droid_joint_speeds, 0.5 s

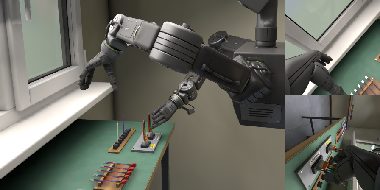R joints 104 52 -136 126 -17 -18 39, 473 -94 60, 76 14 -64, -18 98 0, 17, tips 13 19 104, 13 60 106, 6 36 62, -9 34 55, -18 33 50. L joints 141 60 -123 114 88 -68 53, 509 254 293, 0 0 -100, -100 0 0, 81, tips 13 10 103, 18 -89 104, 3 -90 105, -11 -90 102, -24 -88 86. Torso joints 659. Base. Camera -51 1232 546, 38 -89 -24, -92 -39 -3

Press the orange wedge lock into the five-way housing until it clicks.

[-0.10, 0.04, 0.05, -0.06, -0.06, 0.04, -0.01, 0.79, 0.000, 0.000, 0.000, 0.000, 0.000, 0.000, 0.000, 0.000, 0.000, 0.000, 0.000, 0.000, 0.000, 0.000, 0.000, 0.00, 0.00, 0.00, 0.00, 0.00, 0.00, 0.00, 0.00, 0.000, 0.000, 0.000, 0.000, 0.000, 0.000, 0.000, 0.000, 0.000, 0.000, 0.000, 0.000, 0.000, 0.000, 0.000, 0.000, 0.000, 0.000, 0.000]
